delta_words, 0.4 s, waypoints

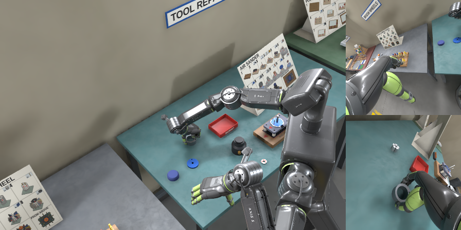R -39 1386 1252, 0 100 0, 73 0 68, 53, tips 15 13 124, 24 80 125, 6 81 125, -10 40 65, -21 39 59. L 38 1019 648, 0 100 0, 95 0 -33, 96, tips 15 12 123, 21 -106 124, 4 -106 125, -13 -107 122, -28 -104 102. Base. Camera 2266, -7 69 72, 100 10 0

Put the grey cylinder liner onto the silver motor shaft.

R up 4 tipaway 0 close 15t501521497i499489499m500490498r500500496l501501496 L right 0 tipaway 0t500500500 B500500501
